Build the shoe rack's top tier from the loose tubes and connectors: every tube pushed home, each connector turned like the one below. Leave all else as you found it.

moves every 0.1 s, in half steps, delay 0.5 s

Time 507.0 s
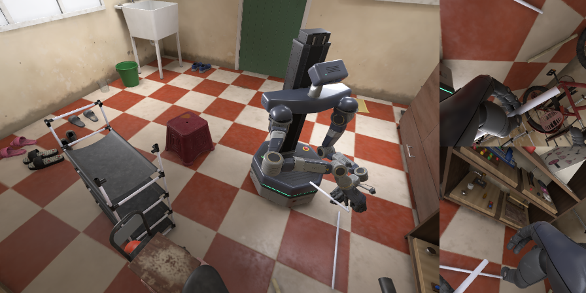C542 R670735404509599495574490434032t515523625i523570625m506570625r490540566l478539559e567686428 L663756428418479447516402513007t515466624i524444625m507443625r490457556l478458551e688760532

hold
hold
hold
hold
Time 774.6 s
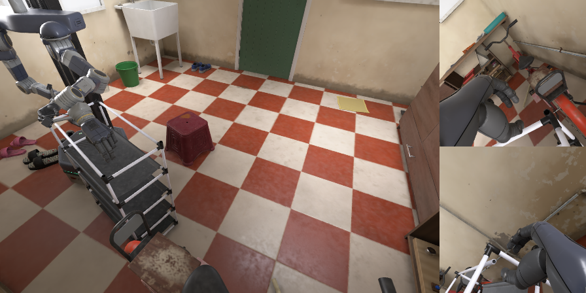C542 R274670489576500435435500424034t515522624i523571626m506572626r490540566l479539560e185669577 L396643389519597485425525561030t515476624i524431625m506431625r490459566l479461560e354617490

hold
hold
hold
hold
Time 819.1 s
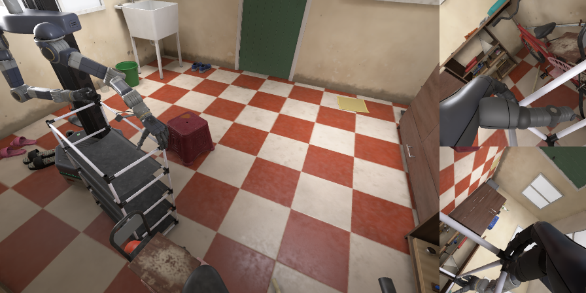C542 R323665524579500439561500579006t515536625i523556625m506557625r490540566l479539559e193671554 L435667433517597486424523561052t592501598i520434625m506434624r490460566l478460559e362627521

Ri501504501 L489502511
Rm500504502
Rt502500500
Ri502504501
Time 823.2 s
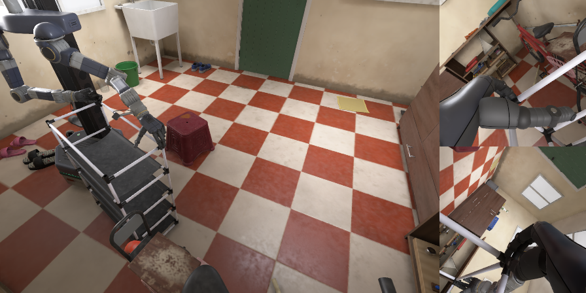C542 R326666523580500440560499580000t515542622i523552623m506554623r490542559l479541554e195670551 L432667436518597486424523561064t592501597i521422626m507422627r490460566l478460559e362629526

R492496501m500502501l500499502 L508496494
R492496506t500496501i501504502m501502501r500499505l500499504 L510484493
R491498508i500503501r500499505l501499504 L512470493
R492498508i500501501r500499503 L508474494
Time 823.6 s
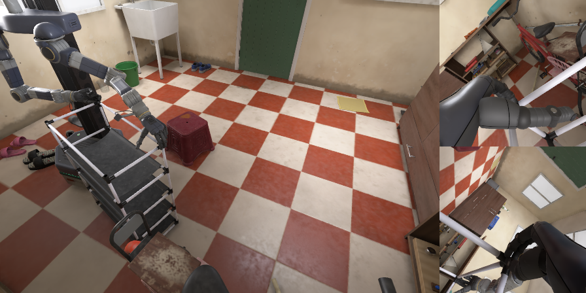C542 R324665523579500439561500579000t515541623i523552623m506555624r490542560l479541554e194671553 L434667434517598486424522561051t592501597i520435624m506435624r490460566l478460559e362628523

Ri500500499r500500502 L501488497
hold
R498500501i500499499
hold
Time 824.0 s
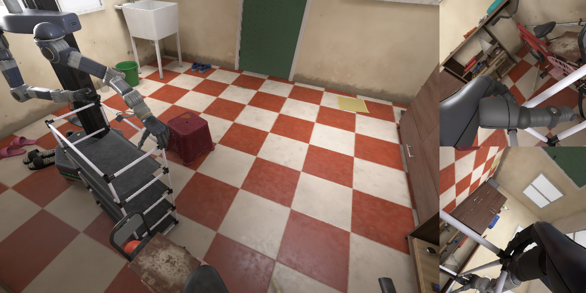C542 R323665523579500438562500579003t515539624i524557625m506556625r490541562l478540556e193671554 L436667432517598487423521561043t592501597i520444622m506443620r490460566l478460559e363626520

hold
hold
R486498508t500491500i500509500m500509500 L500480500t471500519i503473504m500475505
R470498511t500482500i500518500m500518500 L500460500t438495527
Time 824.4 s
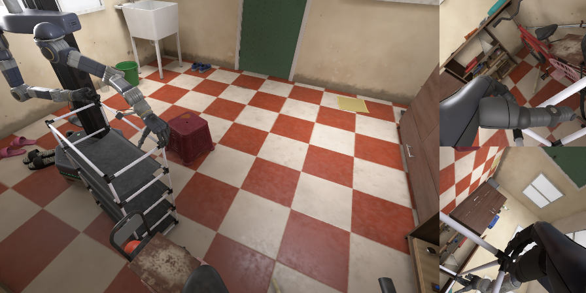C542 R322665524579500438562500579007t515536624i524558625m507558625r490540566l479539559e192671555 L438663431517598486423522561041t592501597i520445621m506444620r490460566l478460559e363624518

R451498497t500475500i500524500m499521500 L496448500t430490523i503475503m500475504
R439498478i500519500m500519500 L490448502
R431498460 L478444505
R428498453m500506500 L465442509t492498500
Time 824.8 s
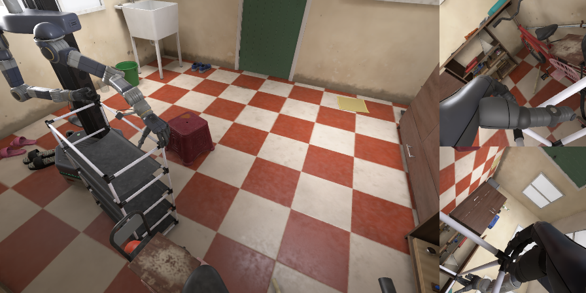C542 R322665524579499438562500579007t515536624i524558625m507558625r490540566l479539559e192671556 L438663431517598487423522561042t591501598i520444621m506444620r490460566l478460559e363624518

R424498450 L455438511e509486527
R421500447 L446434512
R420500445 L443434514
R419498443 L442434512
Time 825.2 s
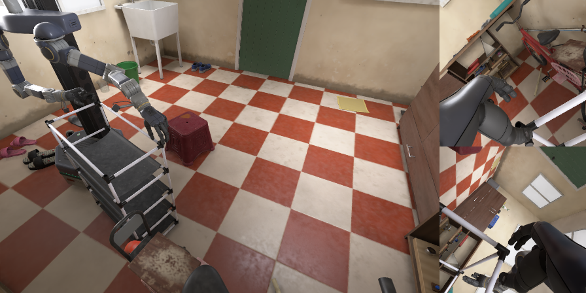C542 R311665521579500438562500579054t515512624i524582625m506581625r490540566l479539559e187670566 L437652431517598486423522560061t520492625i523416626m506416625r490460566l478460559e365621518

R419498443 L442434512
R422498444 L440432513e507474512
R422498444 L440434513e505482502
R419500443 L440434513e498504479
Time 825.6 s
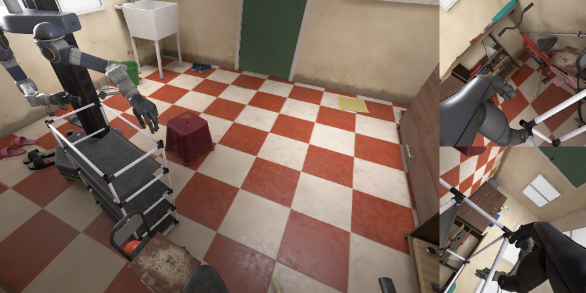C542 R294665510579499438562500579060t515510624i524584625m506584625r490540566l479539559e186669575 L426639433517598486424522561060t515491625i523416626m506416625r490460566l478460559e366618524

R419498443 L440434513e495508474
R425498447 L445438513
R454500469 L466460508
R485498491 L488486503
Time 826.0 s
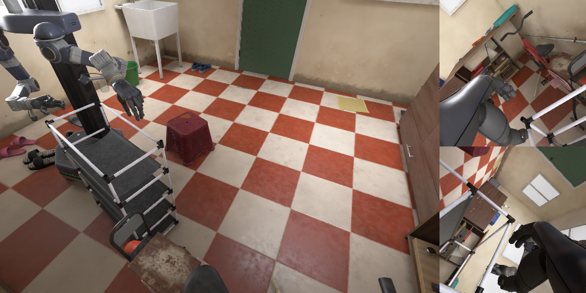C542 R279664499579499438562500579060t515510624i524584625m506584625r490540566l479539559e189669577 L415626435517597486423522560060t515491625i523416626m506416625r490460566l478460559e368615528

hold
hold
hold
hold
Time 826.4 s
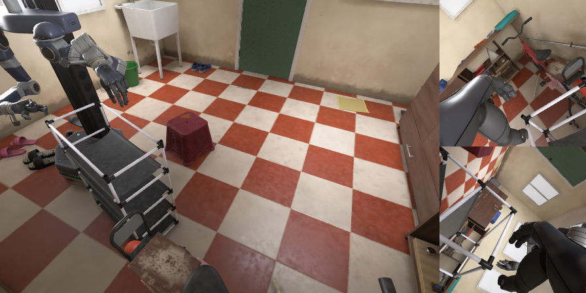C542 R260664486579499438562500579060t515510624i524584625m506584625r490540566l479539559e192670570 L402611437517597486424522560060t515491625i523416626m506416625r490460566l478460559e367614524

hold
hold
hold
hold
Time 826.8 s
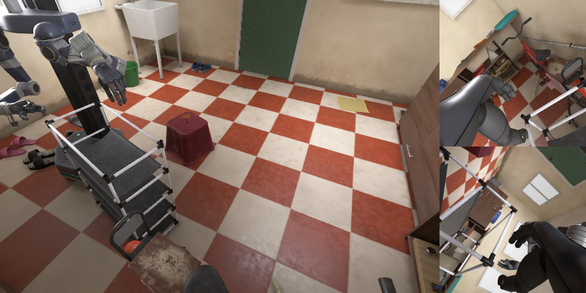C542 R260664485579500438562500579060t515510624i524584625m506584625r490540566l479539559e193670569 L401611437517598486423522561060t515491625i523416626m506416625r490460566l478460559e368613524

hold
hold
hold
hold
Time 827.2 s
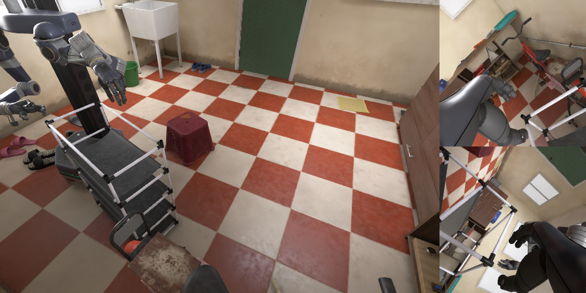C542 R260664485579499438562500579060t515510624i524584625m506584625r490540566l479539559e193670569 L401611437517598486423522561060t515491625i523416626m506416625r490460566l478460559e368613524

hold
hold
hold
hold
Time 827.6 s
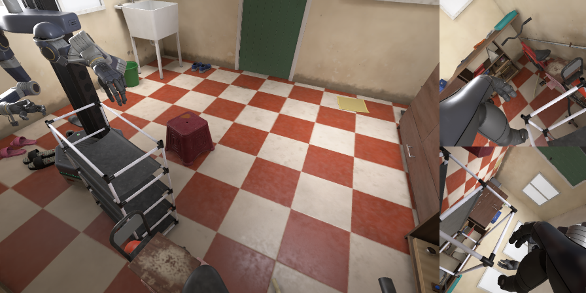C542 R260664485579499438562500579060t515510624i524584625m506584625r490540566l479539559e193670569 L401611437517598486423522561060t515491625i523416626m506416625r490460566l478460559e368613524

done
